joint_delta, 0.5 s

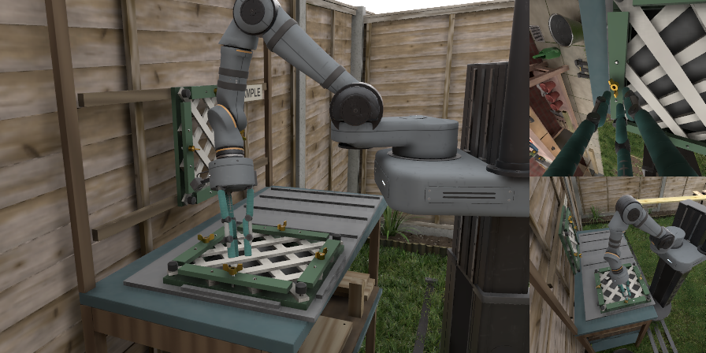R joints -16 24 40 130 37 32 91, 462 105 102, -12 35 -93, 47 -81 -36, 27. Torso joints 865. Base. Camera 298 1010 476, 11 -97 -22, -99 -11 -1

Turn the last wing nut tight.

R486489495506470487343479 B500500500
